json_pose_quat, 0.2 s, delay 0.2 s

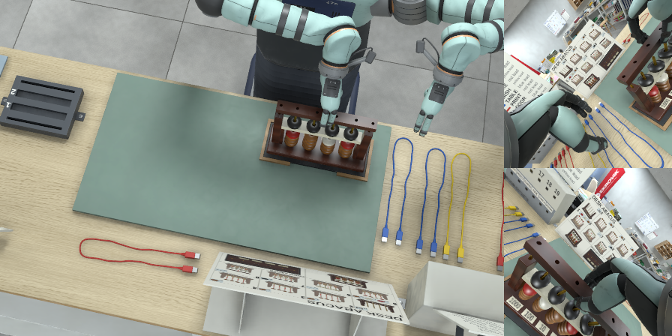R 497 72 1062, 0 0 -100, 100 -2 0, 21, tips 13 23 105, 17 56 105, 4 56 105. L 476 283 1088, 0 0 -100, -99 17 0, 49, tips 13 -9 105, 18 -70 105, 3 -70 106. Base. Camera 1327 0 2583, -40 -5 -92, -18 98 3
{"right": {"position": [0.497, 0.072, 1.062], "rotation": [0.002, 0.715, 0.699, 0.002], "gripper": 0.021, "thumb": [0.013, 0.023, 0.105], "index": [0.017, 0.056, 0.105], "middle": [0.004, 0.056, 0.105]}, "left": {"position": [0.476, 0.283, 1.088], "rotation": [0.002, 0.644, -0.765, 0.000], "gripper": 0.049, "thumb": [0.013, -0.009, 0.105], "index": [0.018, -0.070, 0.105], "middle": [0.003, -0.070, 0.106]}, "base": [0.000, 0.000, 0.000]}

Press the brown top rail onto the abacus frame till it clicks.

{"right": {"position": [0.496, 0.072, 1.059], "gripper": 0.006, "thumb": [0.014, 0.040, 0.100], "index": [0.017, 0.046, 0.102], "middle": [0.004, 0.049, 0.102]}, "left": {"position": [0.475, 0.283, 1.088], "rotation": [0.002, 0.644, -0.765, 0.001]}}
